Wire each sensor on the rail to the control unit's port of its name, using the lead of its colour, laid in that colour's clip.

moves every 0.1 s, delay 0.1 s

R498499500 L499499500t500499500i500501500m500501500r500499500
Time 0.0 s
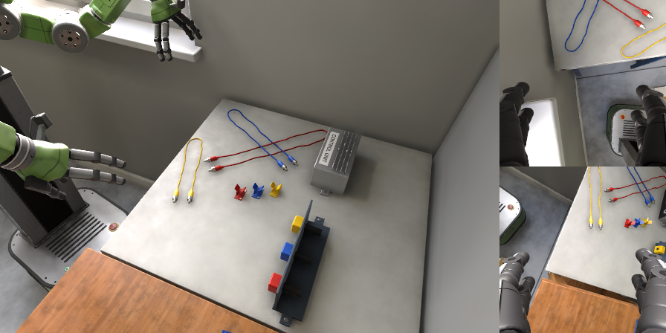C547 R420633361533587538594465499126t518426647i518574647m482574647r482426647e341614374 L448633504532594485446505416126t518574647i518426647m482426647r482574647e367619497

R494501500499499500500t500506500i500494500m500494500r500506500 L499500494500506501500t500494500i500506500m500506500r500494500
R488503501498497501500t500512500i500489500m500489500r500511500 L499502486501515502500t500488500i500512500m500512500r500488500
R481506501496496502500t500511500i500489500m500489500r500511500 L498504478502524503500t500489500i500512500m500512500r500488500
R476509502495495502500t500509499i500489499m500489499r500510499 L498506472503531504500t500491500i500511500m500511500r500489500
R473510503495494502500t500506500i500489500m500489500r500511500 L499506469504533505500t500494500i500511500m500511500r500489500
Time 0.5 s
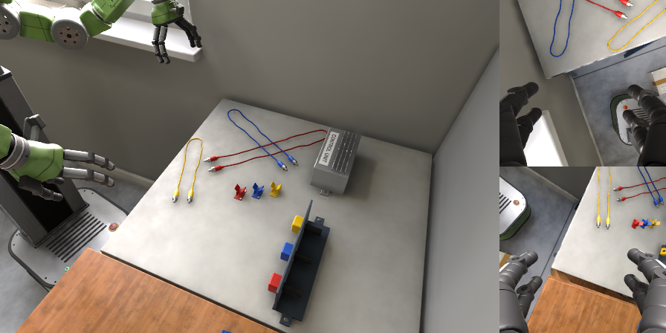C547 R414635362530589535594467504108t518438647i518562647m482562647r482438647e339616375 L448634497523595480426504433108t518562647i518439647m482439647r482561647e368616496

R470511503494493503500t500505500i500489500m500489500r500511500 L499505468505533504500t500495500i500511500m500511500r500489500
R469511503493493503500t500506500i500488500m500488500r500512500 L498506469505534502500t500495500i500511500m500511500r500489500
R469511503493493503500t500507500i500489500m500489500r500511500 L497506470505534501500t500493500i500511500m500511500r500489500
R469511503494493503500t500508500i500489500m500489500r500511500 L493506473506533499500t500492500i500511500m500511500r500489500
R470511503494493503500t500508500i500488500m500488500r500512500 L487506476506533497500t500491500i500512500m500512500r500488500
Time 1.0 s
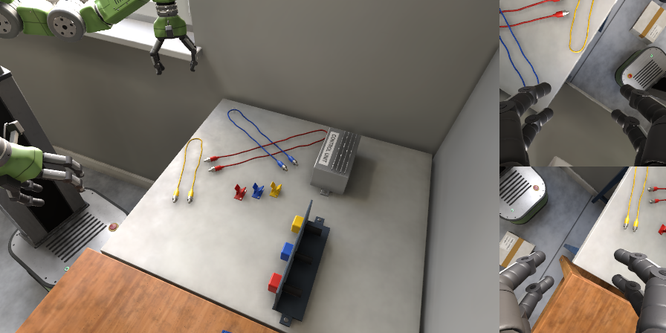C547 R398642363522594528594472520082t518448647i518545647m482545647r482454647e327616382 L447638480505598481401503490082t518552647i518455647m482455647r482545647e372607492

R469511503493493502500t500508500i500488500m500488500r500512500 L485506477506533497500t500491500i500512500m500512500r500488500e493502490
R469511503493493502500t500509500i500488500m500488500r500512500 L486506476507533498500t500491500i500512500m500512500r500488500
R469512503493494502500t500509500i500488500m500488500r500512500 L488506475507533498500t500492500i500512500m500512500r500488500e497501489
R470512503493494503500t500511500i500489500m500489500r500512500e488505508 L489507475507533499500t500490500i500513500m500513500r500487500e498503489
R470512503493494503500t500512500i500494500m500494500r500506500 L489507475507533500500t500488500i500513500m500513500r500487500e498501488
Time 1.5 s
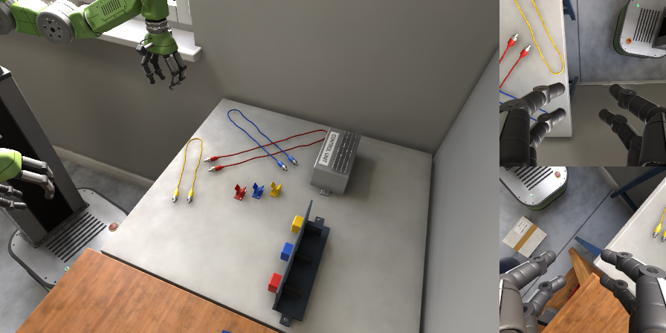C547 R382648364516597518592479534051t518461647i518528647m482528647r482471647e314618391 L440642467500600492414504551051t518539647i518472647m482472647r482528647e369606486

R470512504493494502500t500512500i500495500m500495500r500505500 L489507475507533500500t500488500i500506500m500506500r500494500e498500488
R469512504493494501500t500505500i500498500m500498500 L488506475506533499500t500487500i500505500m500505500r500495500e496502489
R469512503493494501500t500511497i500481494m500481494r500519494 L487506475505533498500t500493499i500502499m500502499r500498499e494505490
R469512503493494501500t500503500i500499500m500499500r500501500e487505508 L488506475504533497500t500489496i500519493m500519493r500481493e492509492
R469512504493494502500t500506499i500494498m500494498r500506498 L488506475503533495500t500497500i500501500m500501500r500499500
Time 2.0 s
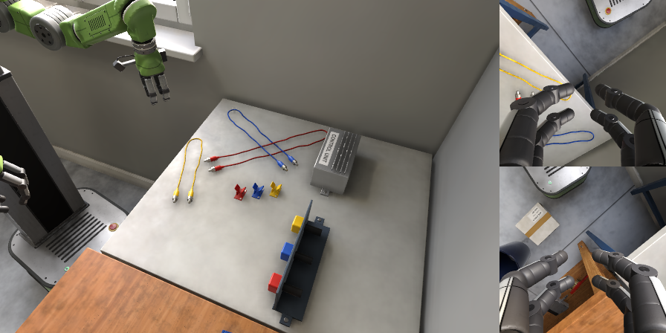C547 R366655365512599506588487546022t518477646i518515645m482515645r482485645e300623399 L435646454501600505460496591024t518522647i518482646m482482646r482518647e367608480

R470512504493494501500t500500501i500508502m500508502r500491502 L488507476503533494500t500495499i500507498m500507498r500493498
R472512504493495501500i500506501m500506501 L488507477502533494500t500484494i500518491m500518491r500482491
R476510503494496501500 L487507477501533494500t500501500i500496501m500496501r500504501
R481508503496497500500 L488507476500533494500t500504503i500490504m500490504r500510504
R487505502497498500500 L488507476499533494500t500507504i500486505m500489504r500511504
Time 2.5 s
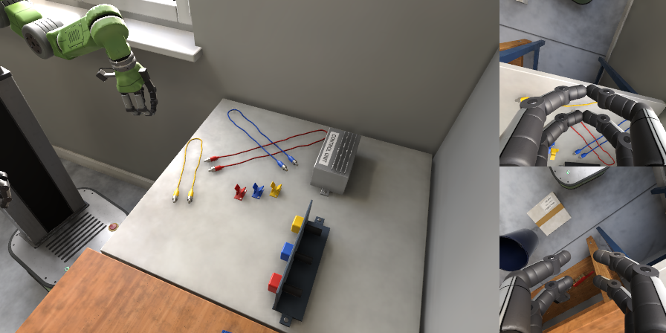C547 R351661367511599495583494556027t518478646i518521646m482521646r482478646e287629408 L429650441516599504520493598003t518513644i518494643m482492644r482508644e360614478

L488507477498532494500
L485507480497532495500
L482507482497533495500
L481506485496530495500
L483505488496526496500
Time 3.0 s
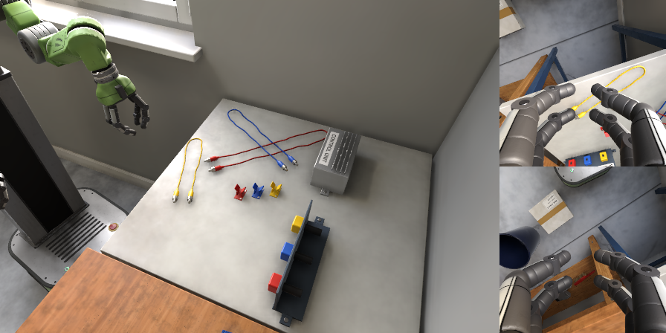C547 R349662367511599493582495557028t518478646i518522646m482522646r482478646e284630410 L421654428524596488572491569019t518517647i518483646m482483647r482517647e352620482

L489503493497517498500
L495501497499507499500
hold
hold
hold
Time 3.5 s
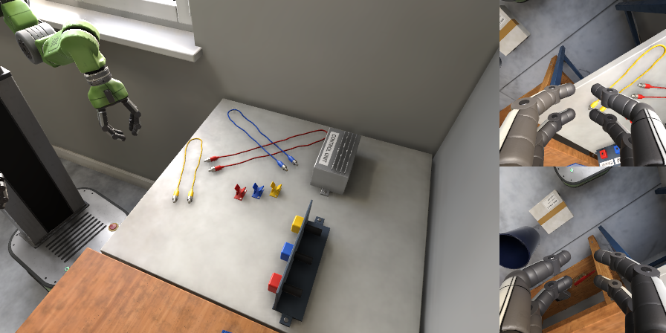C547 R349662367511599493582495557028t518478646i518522646m482522646r482478646e284630410 L418655425523595480584490553019t518517647i518483646m482483647r482517647e348622485

hold
hold
R498499501 L498499502
hold
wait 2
B502500502
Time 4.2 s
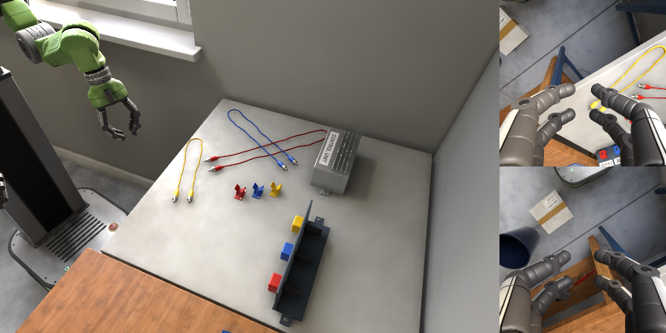C547 R349661367511599493582495557028t518478646i518522646m482522646r482478646e284630410 L417655426523595480584490553019t518517647i518483646m482483647r482517647e348622485

B508502506
B515504513
B523506519
B531507526
B538509531
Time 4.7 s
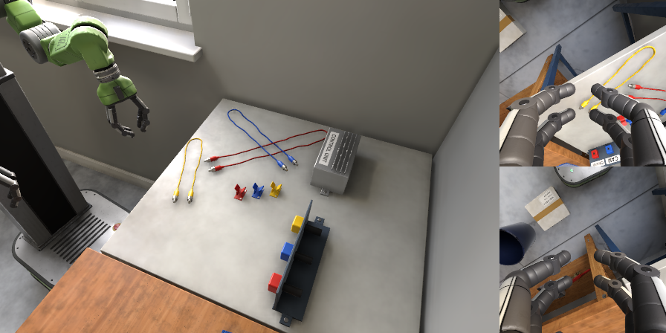C547 R359661367511599494580495560028t518478646i518522646m482522646r482478646e291630407 L425655429525595481582490557019t518517647i518483646m482483647r482517647e352622485

B543511536
B548512540
B552514544
B555515547
B557516549
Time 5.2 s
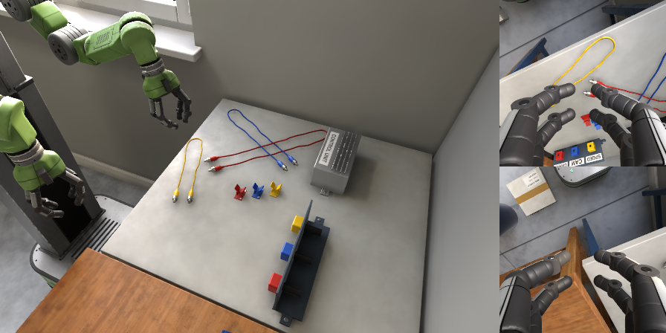C547 R398661369512599496570495571028t518478646i518522646m482522646r482478646e322630399 L454655439527595485573490568019t518517647i518483646m482483647r482517647e372622484

B559516550
B560516550
B559515550
B557515548
B554514546
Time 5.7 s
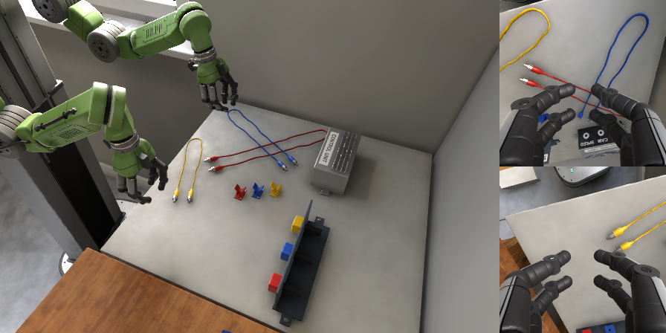C547 R446662380512599498555495583028t518478646i518522646m482522646r482478646e364630396 L487655460529595491559490580019t518517647i518483646m482483647r482517647e398622489

B551513543
R497499501500500500500 B546512539
B541511535
B535509530
B528507524
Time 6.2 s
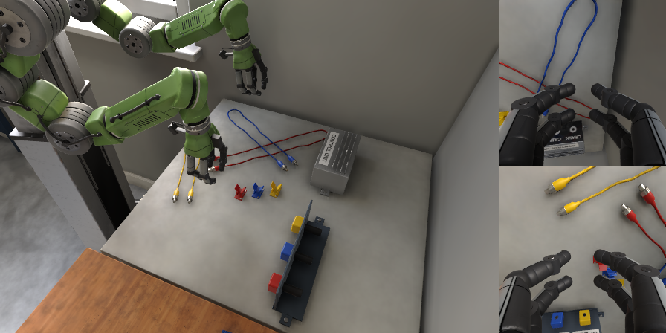C547 R481662395512599500542495590028t518478646i518522646m482522646r482478646e399630399 L510655481530595495546490588019t518517647i518483646m482483647r482517647e418622496

B521505517
B513503511
B506501505
hold
hold
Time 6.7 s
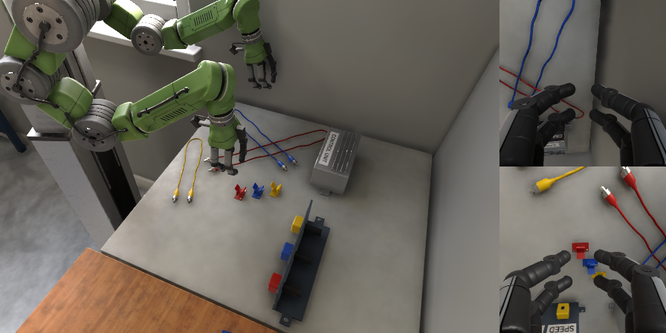C547 R491662401512599500538495592028t518478646i518522646m482522646r482478646e412630402 L517655488530595496542490590019t518517647i518483646m482483647r482517647e425622499

hold
hold
hold
L500506491500505500500
L499513480499510500500
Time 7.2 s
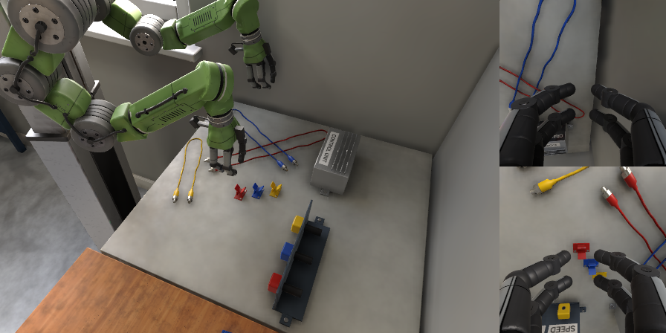C547 R491662401512599500538495592028t518478646i518522646m482522646r482478646e413630402 L517655487530595496542490590019t518517647i518483646m482483647r482517647e426622499

L498518471499514500500
L498522465499517499500
L499524462499518499500
L499524463498518500500
L499520468498516500500
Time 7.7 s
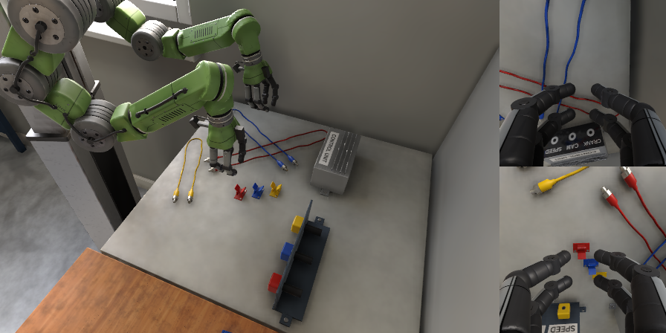C547 R491662401512599500538495592028t518478646i518522646m482522646r482478646e413630402 L516667470528595487566491574019t518517647i518483646m482483647r482517647e427625498

L499515476499512500500
L499507487499507500500
L498502496
hold
hold
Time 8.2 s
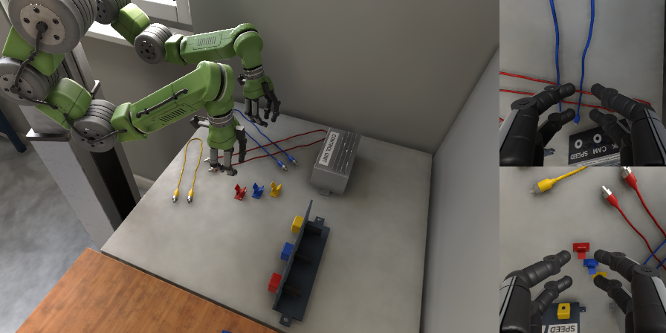C547 R491662401512599500538495592028t518478646i518522646m482522646r482478646e413630402 L516672461525595481577492564019t518517647i518483646m482483647r482517647e429627496

L500507502504500505500
L500515503508500510500
L500518503510500513500
L500519503510500513500
L500520503508500511500
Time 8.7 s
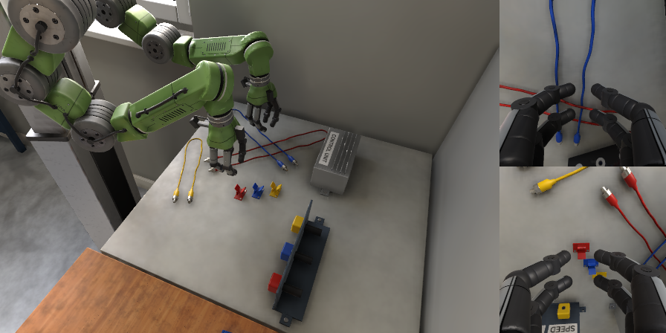C547 R491662401512599500538495592028t518478646i518522646m482522646r482478646e413630402 L516679462510599492578497563019t518517647i518483646m482483647r482517647e436626494

L499521503507500508500
L498520502504500505500
L498516500
L499509500
hold
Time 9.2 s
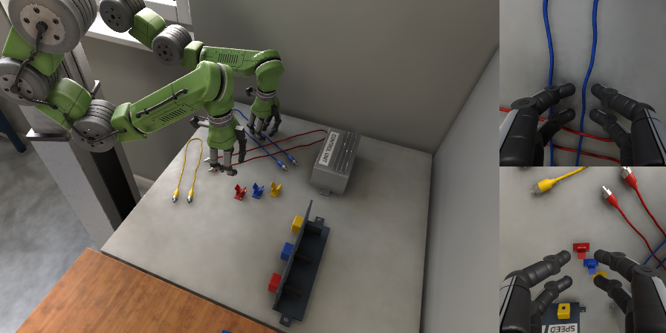C547 R491662401512599500538495592028t518478646i518522646m482522646r482478646e413630402 L516689463499600500578500563018t518517647i518483646m482483647r482517646e444625490

hold
hold
Lt500495500i500505500m500505500r500496500
hold
Lt500495500r500495500
Lt500495500i500505500m500505500r500495500
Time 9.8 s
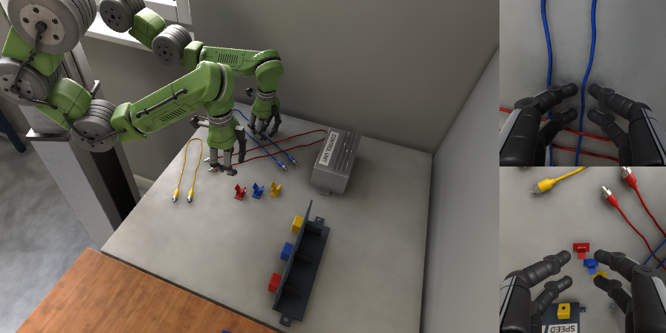C547 R491662401512599500538495592028t518478646i518522646m482522646r482478646e413630402 L516689463500600500578500563011t518513647i518487646m482487646r482514646e444625490

Lt500495500i500505500m500505500r500495500
Lt500495500i500505500m500505500r500495500
Lt500495500i500505500m500505500r500495500
Lt500496500i500505500m500505500r500495500
Lt500492496i500512495m500511495r500489495
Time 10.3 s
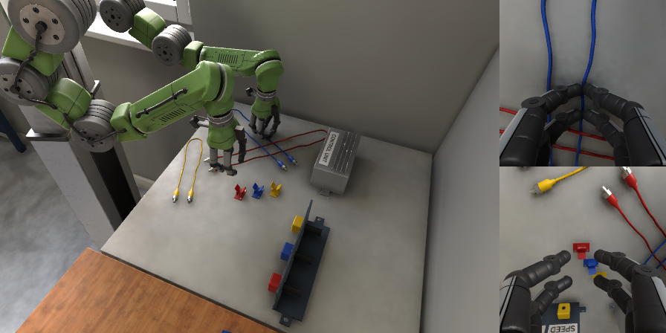C547 R491662401512599500538495592028t518478646i518522646m482522646r482478646e413630402 L516689463500600500578500563000t519507647i518492647m482493647r482507647e444625490

Lt500477486i500533479m500532479r500468479
Lt500465473i500546459m500546459r500454459
Lt500463471i500549454m500548454r500452454
hold
hold
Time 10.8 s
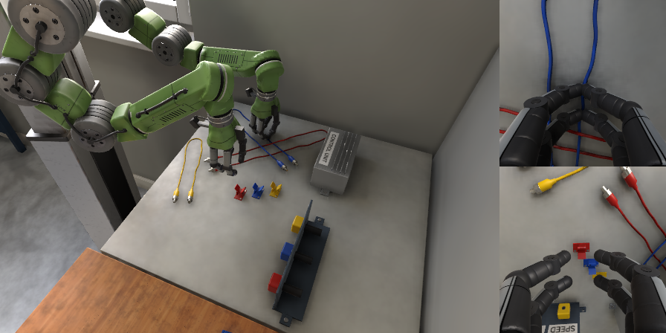C547 R491662401512599500538495592028t518478646i518522646m482522646r482478646e413630402 L516689463500600500578500563000t519504645i518494646m482495646r482505646e444625490

L499489501
L498477502500500499500r500453455
L495469504498500495500
L491469508497500491500
L489476511496499489500e469501513
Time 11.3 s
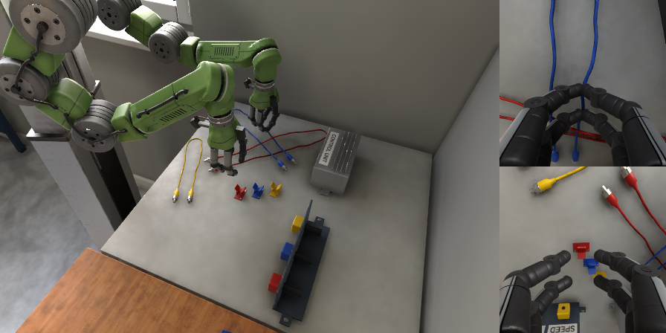C547 R491662401512599500538495592028t518478646i518522646m482522646r482478646e413630402 L515680464504600498578498563000t519504645i518494646m482495646r482505646e441624491

L488485512496499488500e466504514
L487488514496499487500e462505514
L485485516496499487500
L481472519497499489500
L478462522498499492500
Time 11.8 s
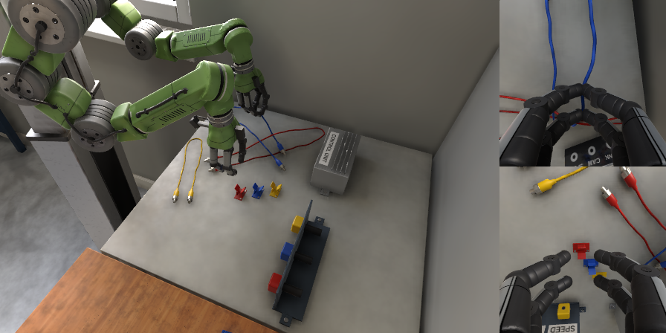C547 R491662401512599500538495592028t518478646i518522646m482522646r482478646e413630402 L509670472527596491575485565000t519504645i518494646m482495646r482505646e422626499

L480461521500500496500e478494506
L484467517501500499500e490497502
L492481509e498498500
L498494503e501499500
L500499500e502500500
